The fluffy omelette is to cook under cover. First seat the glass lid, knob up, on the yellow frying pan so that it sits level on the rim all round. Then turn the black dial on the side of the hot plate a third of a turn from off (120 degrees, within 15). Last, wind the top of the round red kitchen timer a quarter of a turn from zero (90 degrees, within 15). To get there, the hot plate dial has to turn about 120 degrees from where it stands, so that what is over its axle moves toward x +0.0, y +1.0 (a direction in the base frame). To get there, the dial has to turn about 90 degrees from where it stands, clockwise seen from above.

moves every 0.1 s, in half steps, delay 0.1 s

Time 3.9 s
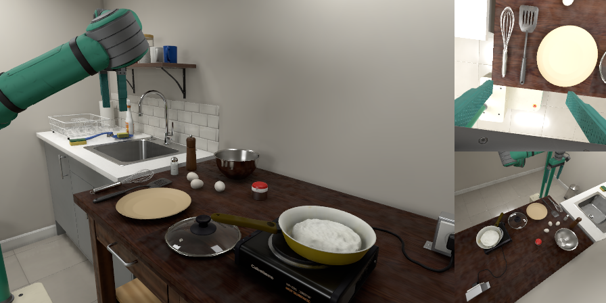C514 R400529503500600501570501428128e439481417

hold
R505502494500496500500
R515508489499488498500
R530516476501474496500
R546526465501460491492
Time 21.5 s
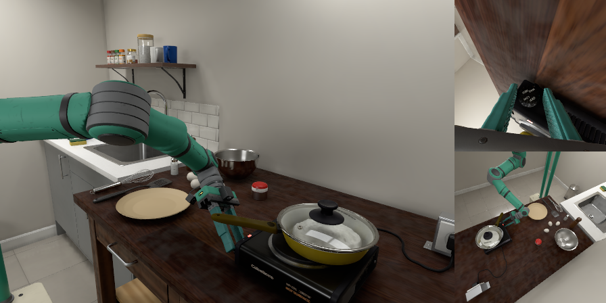C514 R508607410539561431566533567045e448517379

R503500501534500468500
R503500501532500469500
R503500501532498469500
R503500501532498467500
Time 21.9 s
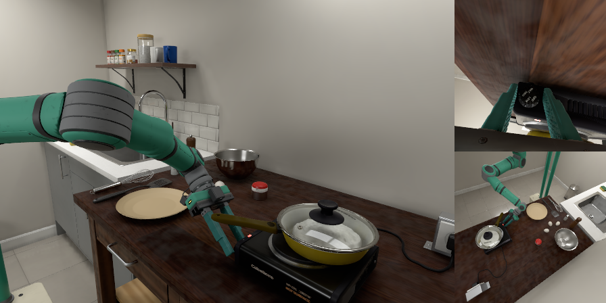C514 R508607411555565447570499571045e444517365

R503500501534500467500
R501500504532500469500
R502500499529500472500
R502500499524500476500e480532454
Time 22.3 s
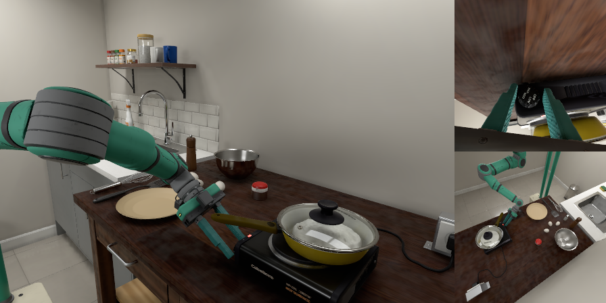C514 R508607411570561462566466567045e439521353

R502500499517500482500
R501500502511500488460
R500500500505498494460
R499498498501498497461
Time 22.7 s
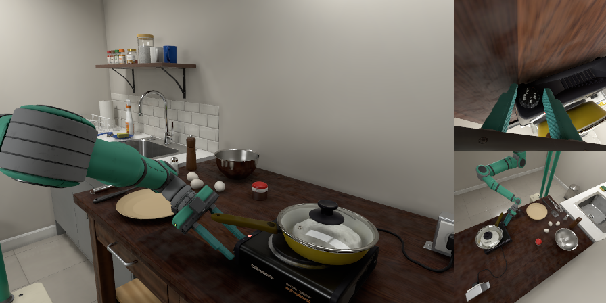C514 R509607412577556469561450562036e436525348

hold
R502498499498500501500
R500498500495500504500
R499498498492500507500
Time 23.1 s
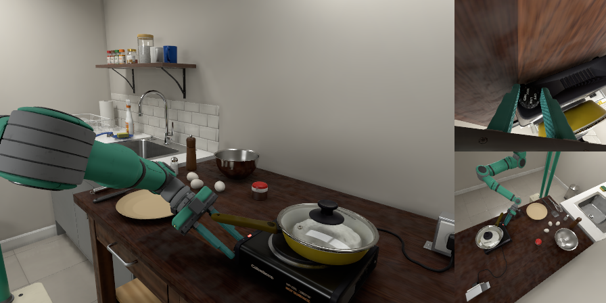C514 R509607412576557469561451562036e437525348

R499498498485500513500
R499498498477500522500
R499498498470500526500
R499498498469500528500
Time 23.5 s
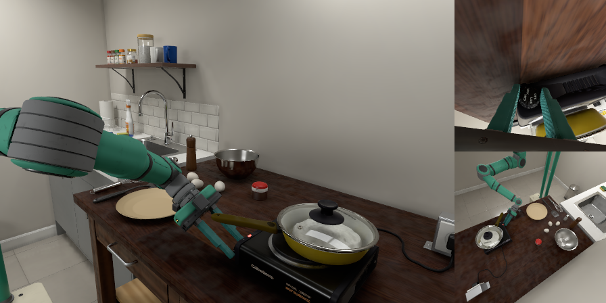C514 R508607411569562461566468568036e440520356

R499498498468500531500
R499498498468500531500
R499498498467500529500
R499498498467500529500
